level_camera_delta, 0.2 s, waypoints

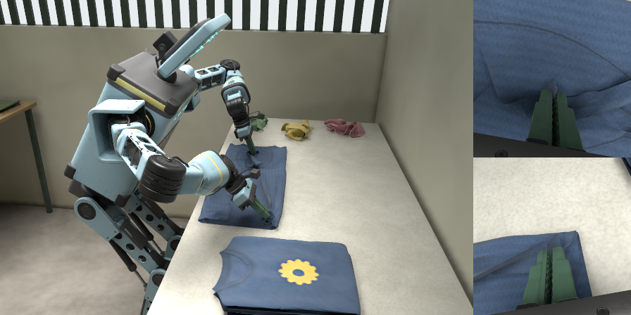R 97 703 1115, 69 71 -10, -15 0 -99, 4. L 74 694 1604, 35 94 -4, -14 1 -99, 3. Base. Camera 1540, 0 41 91, 100 0 0

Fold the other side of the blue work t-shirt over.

R500500500500500501526 L500500500500500500547 B500500500
